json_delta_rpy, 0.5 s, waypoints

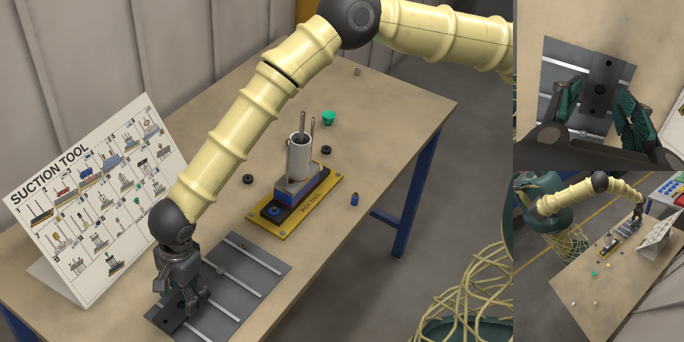R 852 147 61, 0 0 -100, 84 -54 0, 62. Base. Camera 651 798 1058, 5 -72 -69, -100 -8 1

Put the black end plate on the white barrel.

{"arm": {"position": {"x": 1.6, "y": 0.1, "z": -29.7}, "rotation": {"roll": 0.0, "pitch": 0.0, "yaw": -0.5}}}
